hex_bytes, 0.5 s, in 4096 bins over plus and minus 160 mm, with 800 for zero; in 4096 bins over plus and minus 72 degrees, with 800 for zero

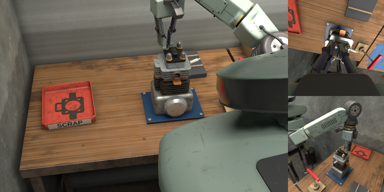R 57 597 927, 0 100 0, 93 0 36, 14. Base. Camera 846, -1 66 75, 100 2 0

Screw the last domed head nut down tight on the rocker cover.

8097EA807803803DA1EF5800800800
